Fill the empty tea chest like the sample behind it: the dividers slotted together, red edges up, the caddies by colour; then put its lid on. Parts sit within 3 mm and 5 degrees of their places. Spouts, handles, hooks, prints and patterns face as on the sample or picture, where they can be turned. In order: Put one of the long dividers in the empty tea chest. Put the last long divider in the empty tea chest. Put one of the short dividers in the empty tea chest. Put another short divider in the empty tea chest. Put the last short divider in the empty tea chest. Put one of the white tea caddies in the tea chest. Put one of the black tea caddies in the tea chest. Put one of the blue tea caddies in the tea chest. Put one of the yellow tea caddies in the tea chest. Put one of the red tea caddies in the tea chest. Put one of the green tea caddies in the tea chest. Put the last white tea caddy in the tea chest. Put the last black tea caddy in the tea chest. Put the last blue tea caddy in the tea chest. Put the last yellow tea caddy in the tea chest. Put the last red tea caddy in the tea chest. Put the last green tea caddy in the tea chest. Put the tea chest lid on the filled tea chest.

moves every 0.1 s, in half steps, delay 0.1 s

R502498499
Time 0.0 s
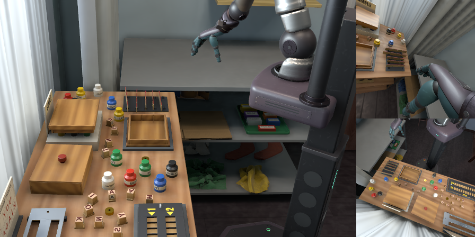C530 R537662662500600500415500552096t515488623i521606624m504606625r487607622l472604602e577536605

hold
Ri501500500r500489501l500498501
Ri502500500m501500500r500458494l502476507
Ri502500500m502500500r502437467l506446496
Rm502500500r503451448l507440468
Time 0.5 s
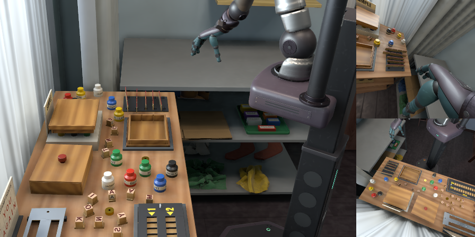C530 R537662662500600500415500552096t515488623i523605624m505606625r487575620l473588608e577536605

Rl505463455
Rl501490466
Rl500500486
Rt500501500i500499500m500499500r500501495l500501494
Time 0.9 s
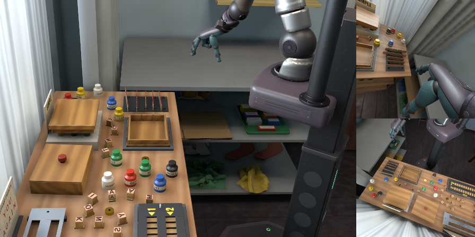C530 R537662662500600500415500552096t515488623i523606624m506606625r490540571l479538564e577536605

R503506491500494500500t500512501i500485501m500488500
R505516477500486500500r500500497
R505530465500474500500t500514501i501487500m500488500
R505540456500462500500t500512500i501489500m500488500
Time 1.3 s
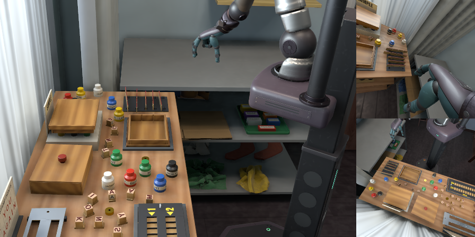C530 R537663660500600500413500549079t515499624i523591625m506595625r490540566l479539560e576537606

R504546455500454500500t500513500i500488500m500488500
R505550456501450502500t500512500i500488500m500488500
R506554460501448502500t500511500i500488500m500488500
R505558465501446502500t500510500i500488500m500488500
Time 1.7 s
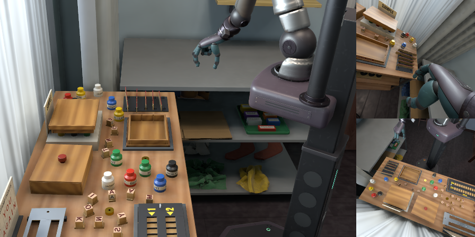C530 R537670653500600500404500527049t515514625i524577625m506580625r490540566l479539560e572540612

R505560469500446500500t500509500i500488500m500488500
R503562472498446501500t500510500i500489500m500488500
R503564476498446501500t500510500i500494500m500489500
R504566480498446501500t500509500i500496500m500494500
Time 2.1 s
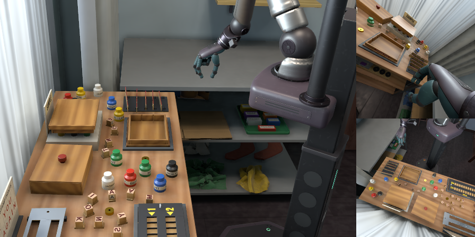C530 R538680649500600500400500499022t515526625i524562626m506565626r490540566l479539560e566548621

R503566484500446500500t500504500m500497500
R505566488500446500500
R503566491500446500500t500502500
R502568493500446500500
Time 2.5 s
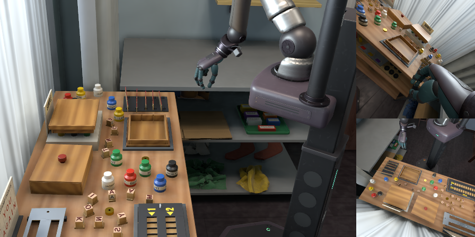C530 R538690646500600500404500470013t515532625i524559626m506560626r490540566l479539560e560557629

R503568495500446500500
R501568497500446500500
R502572499500450500500
R502580499500452500500
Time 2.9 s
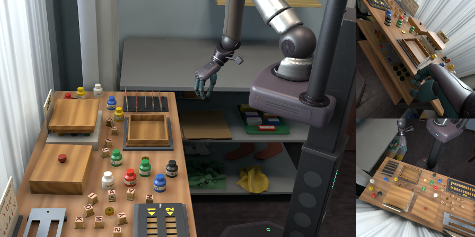C530 R538700646500600500417500445011t515534625i524559626m506560626r490540566l479539560e554568635

R502598499500462500500
R501620497
R501638497
R502650499
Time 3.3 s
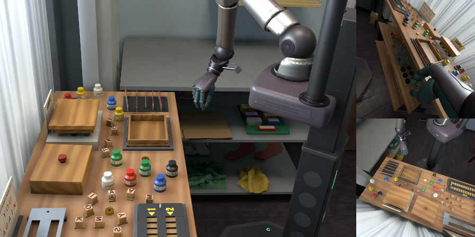C530 R538716646501600500429500430011t515534625i524559626m506560626r490540566l479539560e549583642

R502646499
R504638499501500502500
R501614497
R501586497
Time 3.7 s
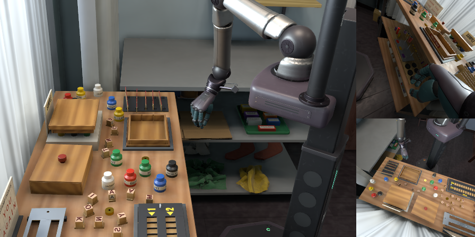C530 R538738646500600500430500429011t515534625i524559626m506560626r490540566l479539560e548604648

R502554499
R502528499
hold
hold
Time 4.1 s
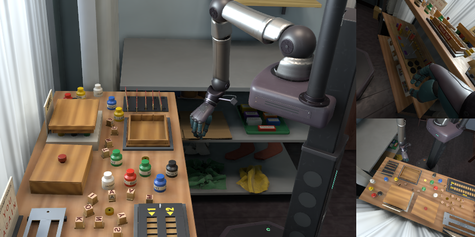C530 R538747646500600500430500429011t515534625i524559626m506560626r490540566l479539560e548610649

hold
hold
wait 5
R501480497
R501456497e503456497
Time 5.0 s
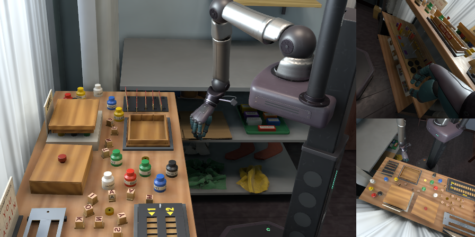C530 R538747646500600500430500429011t515534625i524559626m506560626r490540566l479539560e548610649

R502420499
R502392499
R502374499
R501372497500504500500
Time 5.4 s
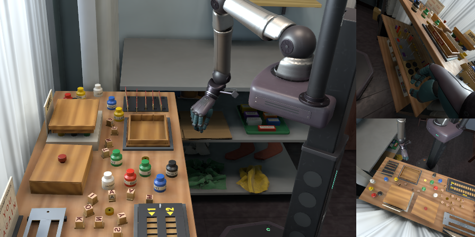C530 R538733646500600500430500429011t515534625i524559626m506560626r490540566l479539560e548597647

R503388497500516500500
R503408497500532500500
R502426499500544500500
R502436499500550500500
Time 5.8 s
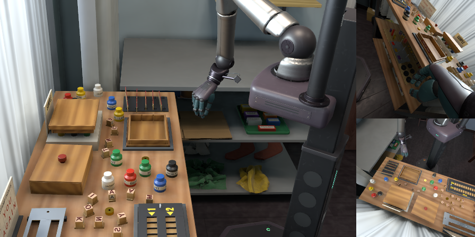C530 R538717646500600501421500438011t515534625i524559626m506560626r490540566l479539560e551581643

R502442499498552501500
R501444497498552501500
R502444499498554501500
R502444499500554500500
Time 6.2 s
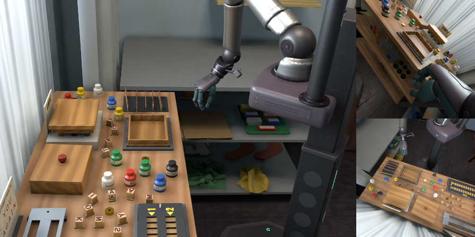C530 R538709646500600500407500462011t515534625i524559626m506560626r490540566l479539560e556572640

R502444499500554500500
R502444499500552500500
R501444497500552500500
R501444497500552500500
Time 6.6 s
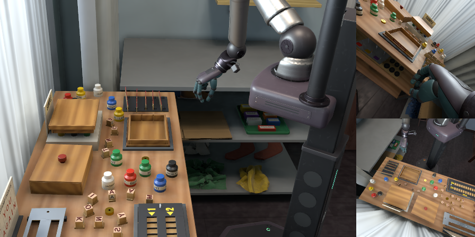C530 R538700646500600500401500490011t515534625i524559626m506560626r490540566l479539560e560563636

R503444497500552500500
R504444499500554500500
R504446499500554500500
R502446499500554500500
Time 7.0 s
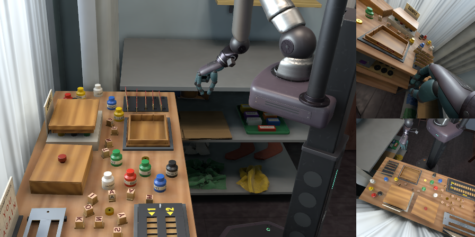C530 R538692646500600500402500518011t515534625i524559626m506560626r490540566l479539560e563554628

R501444497500552500500
R502444499500552500500
R502446499500544500500
R502454499500534500500
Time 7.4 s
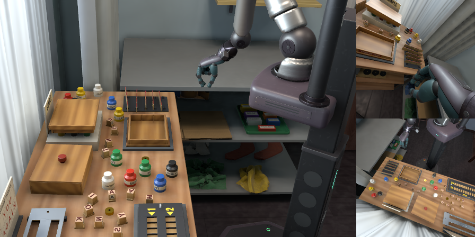C530 R538683646500600500410500544011t515534625i524559626m506560626r490540566l479539560e566546618

R501468497500522500500
hold
hold
R502496499
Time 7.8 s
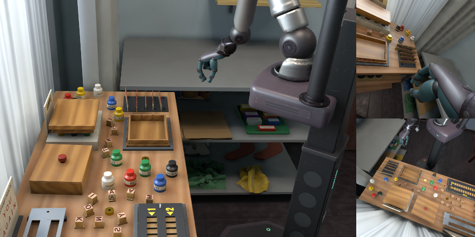C530 R538680646500600500415500552011t515534625i524559626m506560626r490540566l479539560e568543614

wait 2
B500500501
B503496507
B509488518
R503500501 B517478533
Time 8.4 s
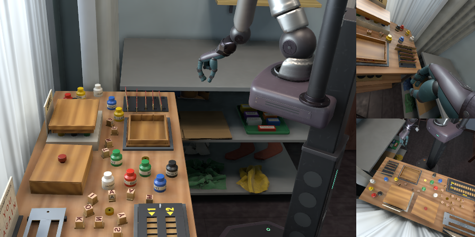C530 R537679645500600500414500551011t515534625i524559626m506560626r490540566l479539560e567543615

B524470546
B531464557
B536459566
B539455573
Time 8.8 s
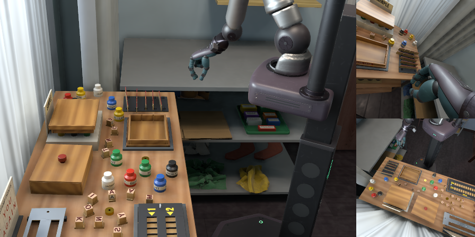C530 R526679650500600500408500539011t515534625i524559626m506560626r490540566l479539560e558543625

B541452578
B543451580
B543451579
B541454575
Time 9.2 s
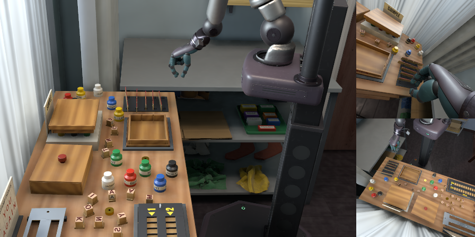C530 R506679654500600500402500518011t515534625i524559626m506560626r490540566l479539560e543543636

B537457569
B532463561
B526469551
B519476539
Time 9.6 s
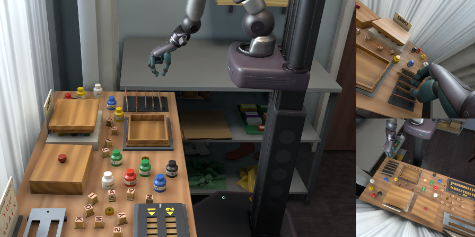C530 R487680654500600500400500499011t515534625i524559626m506560626r490540566l479539560e529543643

B512484526
B506492512
hold
hold
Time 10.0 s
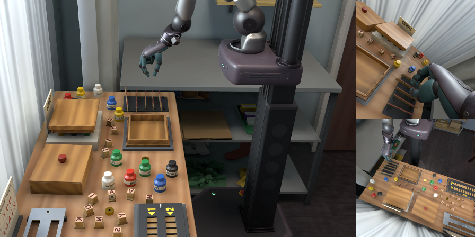C530 R482679653500600500400500492011t515534625i524559626m506560626r490540566l479539560e525543644

hold
hold
hold
R503502501
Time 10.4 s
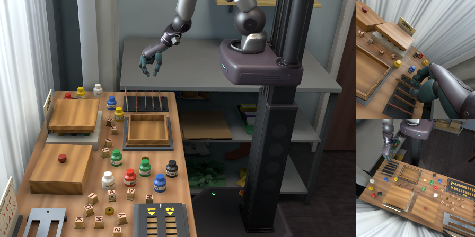C530 R482679652500600500400500492011t515534625i524559626m506560626r490540566l479539560e525543644

R503514501e500514500
R503532501e500532500
R503552501e496552499
R503566501e487566500
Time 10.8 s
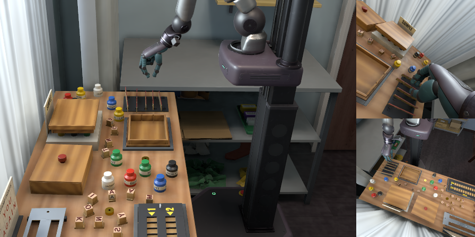C530 R482682653500600500400500492011t515534625i524559626m506560626r490540566l479539560e524547644

R503566501e489566499
R503564501e494564500
R503560501e500560500
R502552499e511554501
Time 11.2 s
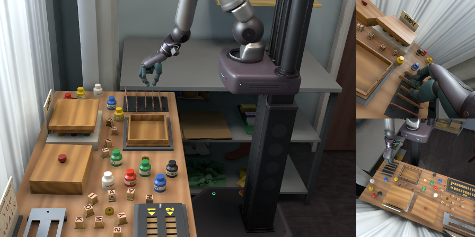C530 R482692653500600500400500492011t515534625i524559626m506560626r490540566l479539560e523557644

R502536499e517540501
hold
hold
hold
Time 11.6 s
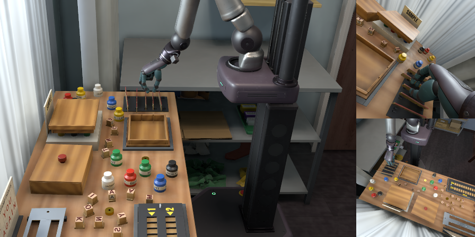C530 R482698652500600500400500492011t515534625i524559626m506560626r490540566l479539560e525561644

hold
hold
R494498513
R481494525501500502500
R463490548499500504500
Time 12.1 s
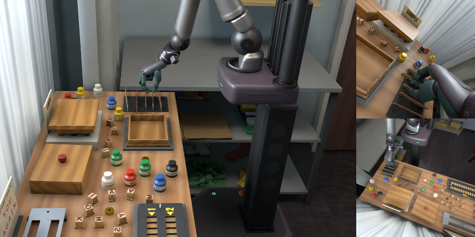C530 R481698654500600500400500492011t515534625i524559626m506560626r490540566l479539560e525562645

R446490566500500506500
R435506578498500507500
R431526581499500509500
R446550566
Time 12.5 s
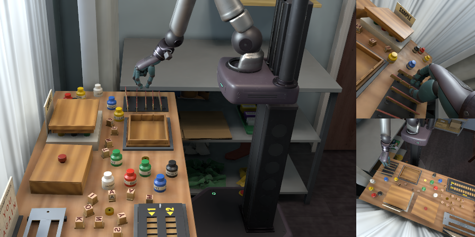C530 R472698664496600499400496492011t515534625i524559626m506560626r490540566l479539560e522564652

R464564545500500506500
R483562524500500506500
R495550510
R499530504
